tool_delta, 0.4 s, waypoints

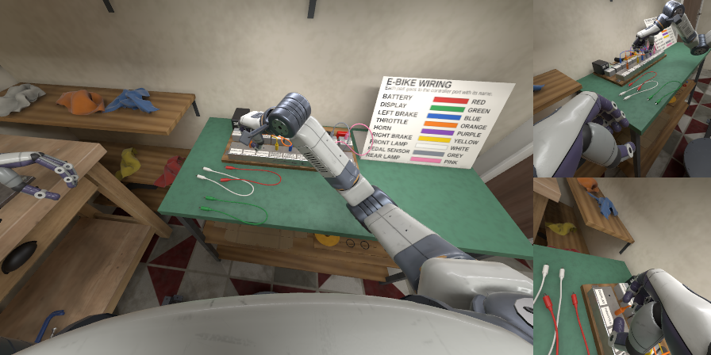R -54 384 443, -14 97 19, -62 -24 74, 13, tips 18 27 107, 17 67 108, 6 43 74, -10 40 66, -21 39 59. L -495 355 241, 50 84 -22, -61 15 -78, 24, tips 15 -28 124, 21 -66 125, 4 -66 125, -12 -67 122, -27 -69 109. Base. Camera 538, 0 79 61, 100 0 0

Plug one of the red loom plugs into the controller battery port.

R553489544509526543501i500501500m500500500r500500500l500500500 L500500500500500500499t500500500i500500499m500501500r500500500l500500500 B500500500
